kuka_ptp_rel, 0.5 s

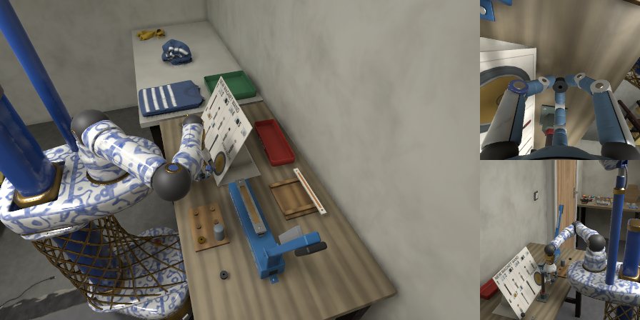R joints 60 92 74 136 -104 82 -83, 362 26 803, 1 -2 -100, -95 32 -1, 19, tips 0 -17 146, 16 8 145, -15 9 146. Torso joints 578. Base. Camera 294 -780 1642, 20 70 -69, 96 -30 -2

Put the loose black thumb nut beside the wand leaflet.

PTP_REL {A1 -1.65, A2 2.12, A3 -4.35, A4 -0.82, A5 -4.51, A6 -1.70, A7 4.66}
GRIP(4.2)
SET_thumb({thumb_x 0.0, thumb_y -4.7, thumb_z 1.9})
SET_index({index_x 5.0, index_y 3.7, index_z 3.8})
SET_middle({middle_x -5.6, middle_y 3.2, middle_z 3.9})
